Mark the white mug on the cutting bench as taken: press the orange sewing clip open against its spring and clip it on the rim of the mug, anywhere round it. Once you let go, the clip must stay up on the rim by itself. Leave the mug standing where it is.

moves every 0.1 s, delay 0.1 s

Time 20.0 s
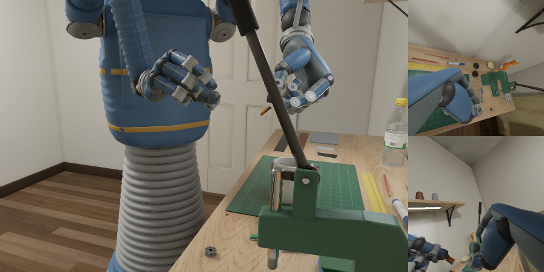C514 R507519431579537451478443421014t529547676i531603679m511570619r481565607e434417481 L544523433432548445428444540000t527438696i530411698m511429602r482432590e562391556

L495502505508494477500e397491477
L494504505508494477500e396501479
L495504504508494477500e400509482
L496503503506495480500e420513486
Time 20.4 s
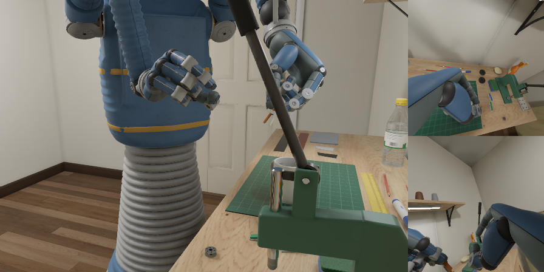C514 R507519431578537450478443421014t529547676i531603679m511570619r481565607e434417481 L544526435449567446414460531000t527438696i530411698m511429602r482432590e529385550

L496502503505496485500e443514489
L497502503503497489500e465512491
L498501503502498494500
L499501502
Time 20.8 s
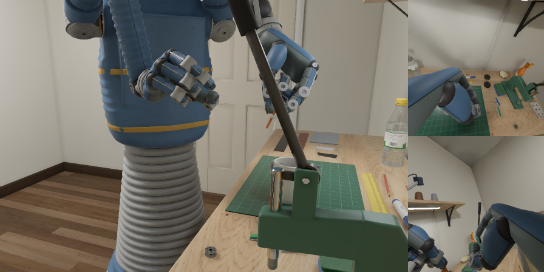C514 R506519431578537450477443421014t529547676i531603679m511570619r481565607e434417481 L544528436463577448407473525000t527438696i530411698m511429602r482432590e507387548

L499501502501499498500
hold
hold
hold
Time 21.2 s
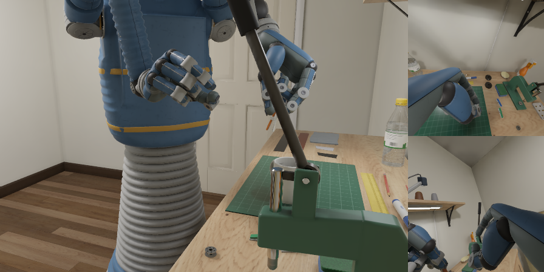C514 R507519431578537450477443421014t529547676i531603679m511570619r481565607e434417481 L544528436466579448406475524000t527438696i530411698m511429602r482432590e503388547

hold
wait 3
R502498502 L502498502
hold
hold
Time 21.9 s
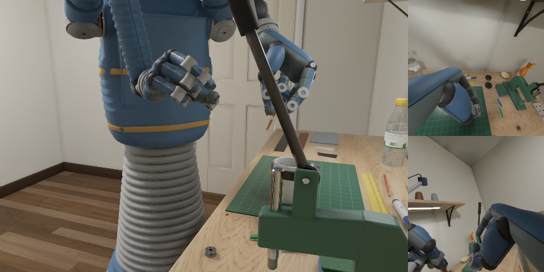C514 R507519431578537450477443421014t529547676i531603679m511570619r481565607e434417481 L544528436466579448406475524000t527438696i530411698m511429602r482432590e503388547

hold
hold
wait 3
Le511504496
hold
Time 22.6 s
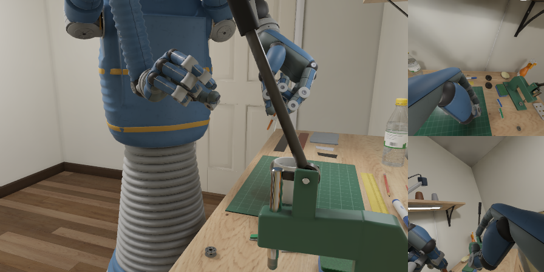C514 R507519431578537450477443421014t529547676i531603679m511570619r481565607e434417481 L544528436466579448406475524000t527438696i530411698m511429602r482432590e503388547

hold
hold
hold
Le511503495
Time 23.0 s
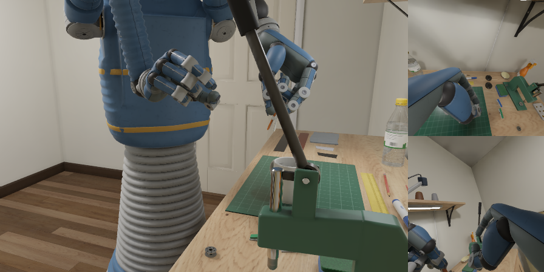C514 R507519431578537450477443421014t529547676i531603679m511570619r481565607e434417481 L544528436466579448406475524000t527438696i530411698m511429602r482432590e505388548

hold
hold
hold
hold
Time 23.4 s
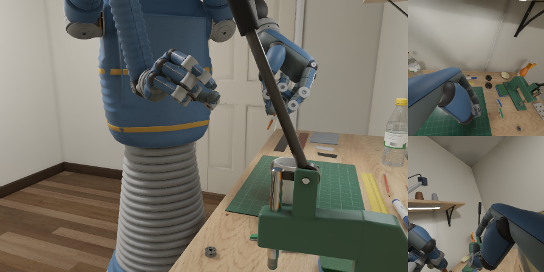C514 R507519431578537450477443421014t529547676i531603679m511570619r481565607e434417481 L544528436466579448406475524000t527438696i530411698m511429602r482432590e507387548

Le511504495
hold
hold
Le511504495
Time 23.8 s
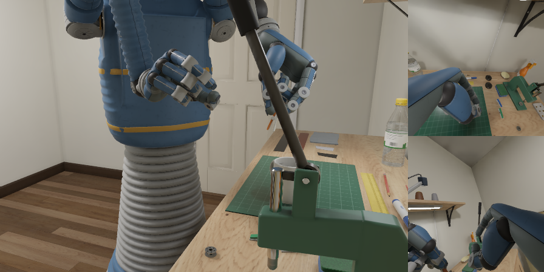C514 R507519431578537450477443421014t529547676i531603679m511570619r481565607e434417481 L544528436466579448406475524000t527438696i530411698m511429602r482432590e509387548

hold
hold
Le512504496
hold
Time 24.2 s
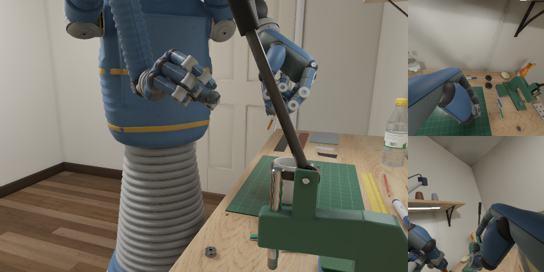C514 R507519431578537450477443421014t529547676i531603679m511570619r481565607e434417481 L544528436466579448406475524000t527438696i530411698m511429602r482432590e511386548

Le516504496
hold
Le520504497
Le523504497
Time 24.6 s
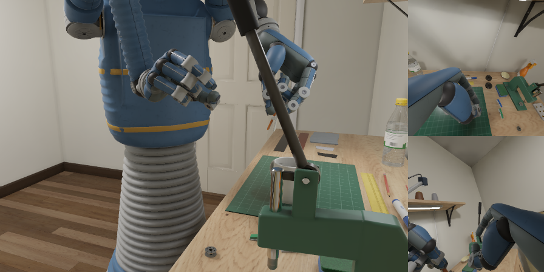C514 R507519431578537450477443421014t529547676i531603679m511570619r481565607e434417481 L544528436466579448406475524000t527438696i530411698m511429602r482432590e516385549

Le528504498
Lt503482494i502514495m500499499r499499500e531504498
Le535505498
Le540507499
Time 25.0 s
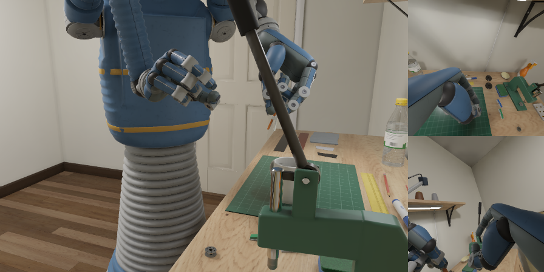C514 R507519431578537450478443421014t529547676i531603679m511570619r481565607e434417481 L544528436466579448406475524000t527438696i530411698m511429601r481432590e524385550

Le545509500
Le549511501
Le552513501
Le554516502
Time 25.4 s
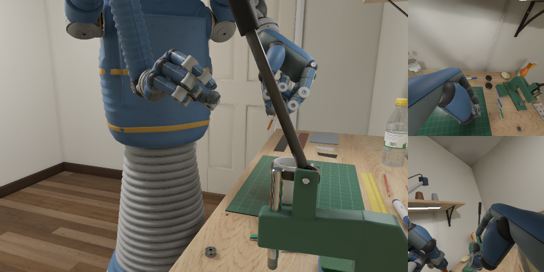C514 R507519431578537450478443421014t529547676i531603679m511570619r481565607e434417481 L544528436467579448406476523000t527438696i530410698m511428601r481431590e536385551

Le555519502
Le555522503
L499499501e555525503
Le554528503
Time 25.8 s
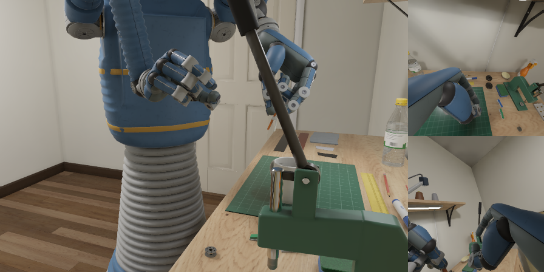C514 R507519431578537450478443421014t529547676i531603679m511570619r481565607e434417481 L544528436467579449406476523000t527438696i530410698m511428601r481431590e552389553

Le550529502
L499502501500500499500
R499499501 L499506502500499497500e511519490
L497512502502497493500e489515481
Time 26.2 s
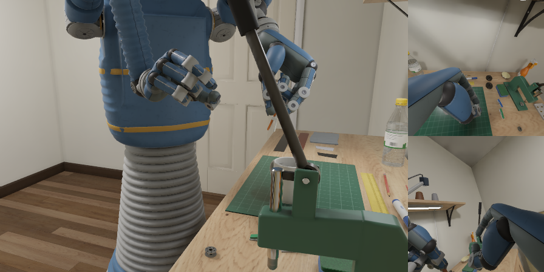C514 R507519431578537450478443421014t529547676i531603679m511570619r481565607e434417481 L545528436467579449406476523000t527438696i530410698m511428601r481431590e566395554

L495518503503495489500
L494522503504493486500
L494526503504492484500
L494525503504492484500
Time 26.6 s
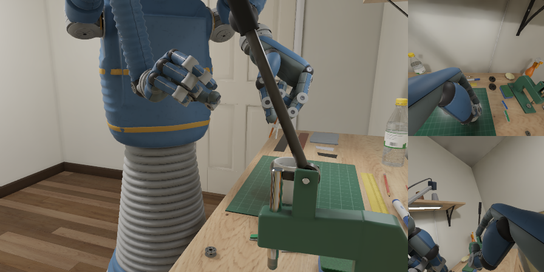C514 R507519431578537450477443421014t529547676i531603679m511570619r481565607e434417481 L545534437477583450403484519000t527438696i530410698m511428601r481431590e560398549

L495522503504493486500
L496516503503494489500
L498510502502496493500
L499505502501498496500
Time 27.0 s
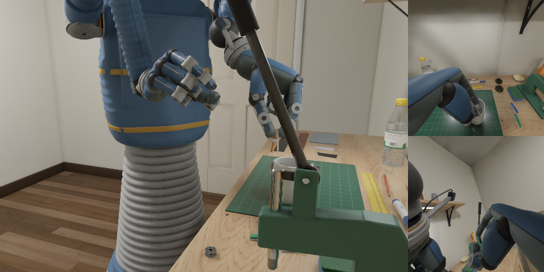C514 R507519431578537450477443421014t529547676i531603679m511570619r481565607e434417481 L544542437494588452401499510000t527438696i530410698m511428601r481431590e546403539

hold
hold
hold
hold
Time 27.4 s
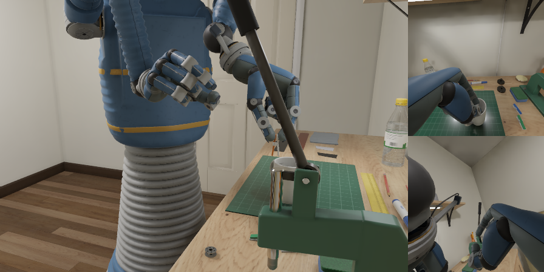C514 R507519431578537450477443421014t529547676i531603679m511570619r481565607e434417481 L544543437498588453400502509000t527438696i530410698m511428601r481431590e543405537

L500499501500501500500
L500501501500503500500
L500502501501504499500
L501503501501505499500
L500503501501506500500
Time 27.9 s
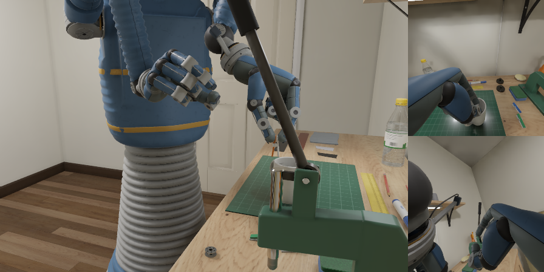C514 R507519431578537450477443421014t529547676i531603679m511570619r481565607e434417481 L544544437497589454401503511000t527438696i530410698m511428601r481431590e543405537

L501502500501506500500
L501503501501506500500
L501503501
L500505501
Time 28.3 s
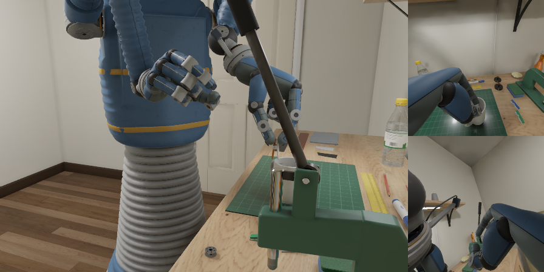C514 R507519431578537450478443421014t529547676i531603679m511570619r481565607e434417481 L544546437495589455402503518000t527438696i530410698m511428601r481431590e545405538

L500505501
L500506501
L500505501
L500506502
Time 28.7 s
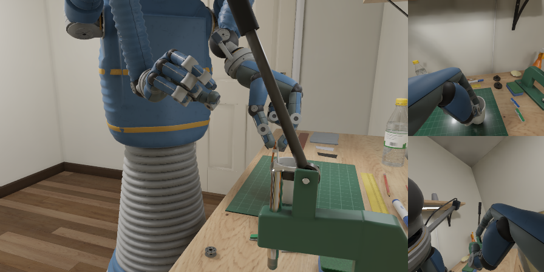C514 R507519431578537450477443421014t529547676i531603679m511570619r481565607e434417481 L544548437494589456402503519000t527438696i530410698m511428601r481431590e545406537

L500506502
L500506502
L500506501
L499504501
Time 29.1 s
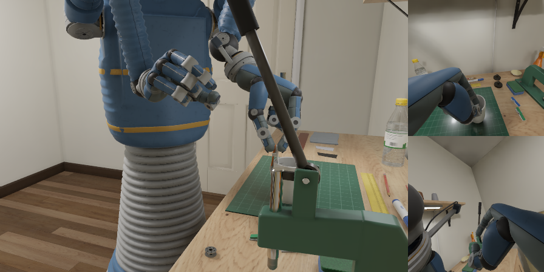C514 R507519431578537450477443421014t529547676i531603679m511570619r481565607e434417481 L544550437494589456402503519000t527438696i530410698m511428601r481431590e545408536

L499502501
hold
hold
Lt502486495i502511496
Lt501495499i501504499
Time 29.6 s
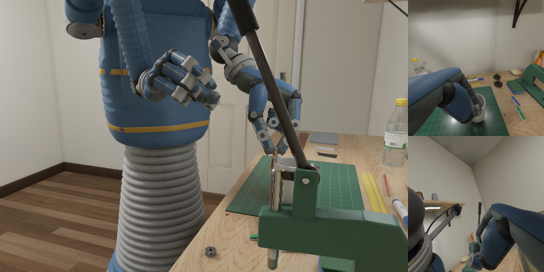C514 R507519431578537450477443421014t529547676i531603679m511570619r481565607e434417481 L544551437494589456402503519000t527438696i530410698m511428601r481431590e545409535

Lt500501500i500499500
Lt500502500i500498500
Lt500502499i500498499
Lt500503499i499497499
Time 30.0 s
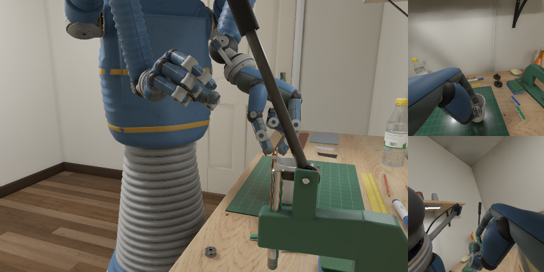C514 R507519431578537450477443421014t529547676i531603679m511570619r481565607e434417481 L544551437494589456402503519000t527441697i530407699m511428601r481431590e545409535

Lt500511501i498490501m500500503r500503506
Lt499512501i498490502m500502512r500502508
Lt499509501i499494501m500502508r501502508
Li500498501m499501511r501501509
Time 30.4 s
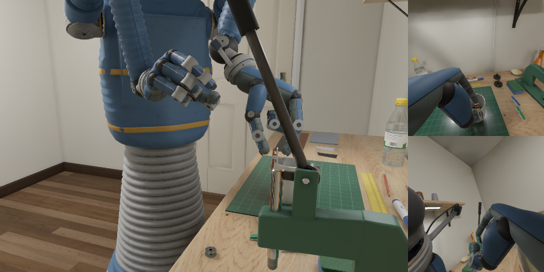C514 R507519431578537450477443421014t529547676i531603679m511570619r481565607e434417481 L544551437494589456402503519013t526452697i528397699m511430608r481433597e545409535

L500498502m499500508r501502508
L500493502m500500508
L500487502r500501503
L500477502m500500502
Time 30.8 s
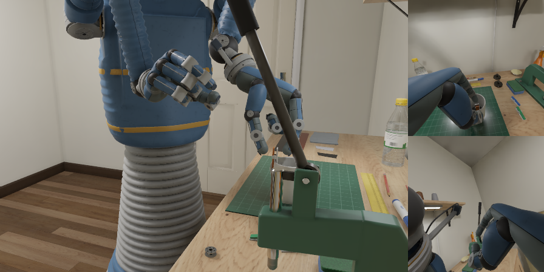C514 R507519431578537450477443421014t529547676i531603679m511570619r481565607e434417481 L544551437494589455402503519015t526454698i529396700m511430618r482435606e545409535

L500468504
L499460512
L497454520
L495454530
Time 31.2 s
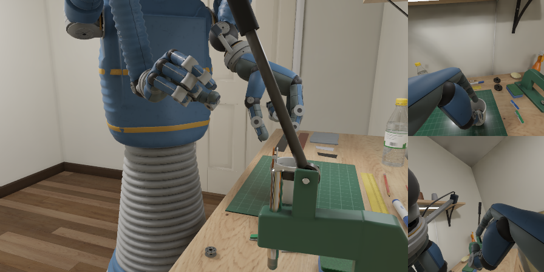C514 R507519431578537450478443421014t529547676i531603679m511570619r481565607e434417481 L544541439494589455402503519015t526454698i529396700m511430619r482436607e546402539

L494457535
L494465536
L495472532
L496480525
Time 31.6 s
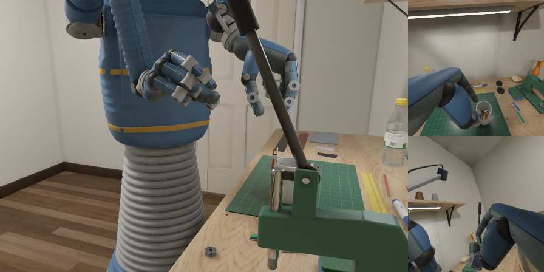C514 R507519431579537450478443421014t529547676i531603679m511570619r481565607e434417481 L543528449494589455402503519015t526454698i529396700m511430619r482436607e546390549

L497486518
L498491511
L499495506
hold
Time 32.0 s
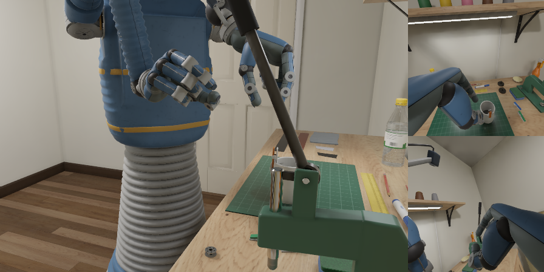C514 R507519431578537450478443421014t529547676i531603679m511570619r481565607e434417481 L542524454494589455402503519015t526454698i529396700m511430619r482436607e547385555

hold
hold
hold
hold
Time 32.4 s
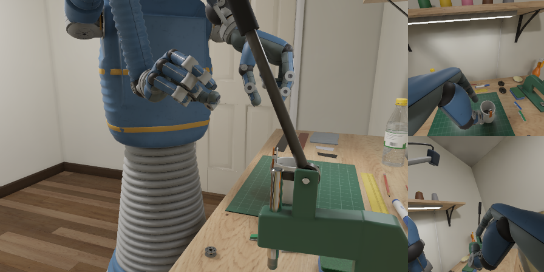C514 R507519431578537450478443421014t529547676i531603679m511570619r481565607e434417481 L542524454494589455402503519015t526454698i529396700m511430619r482436607e547385555

hold
hold
hold
hold
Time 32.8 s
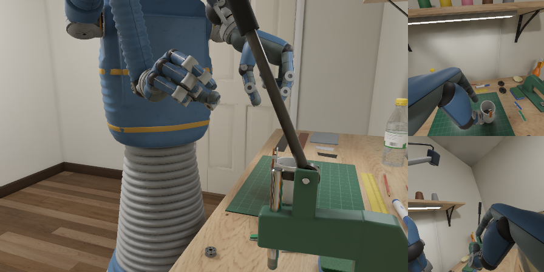C514 R507519431578537450478443421014t529547676i531603679m511570619r481565607e434417481 L542524454494589455402503519015t526454698i529396700m511430619r482436607e547385555

done
